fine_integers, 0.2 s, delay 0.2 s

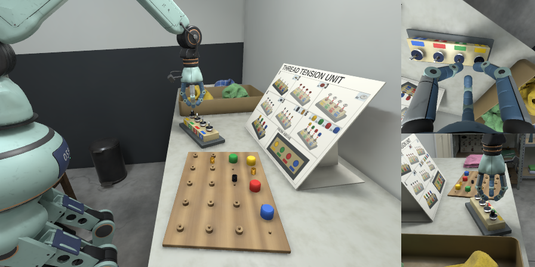R 546 57 884, 0 0 -100, 41 91 1, 23, tips 0 -20 147, 17 10 146, -17 10 147. Camera 237 -686 1118, 37 83 -43, 90 -43 -5
54589,5676,88412,6508,30729,80,2308,0,-1950,14663,1701,970,14633,-1691,979,14659

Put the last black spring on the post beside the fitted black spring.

53037,-5518,88047,3031,31262,72,2335,0,-1887,14654,1707,947,14631,-1706,1000,14656
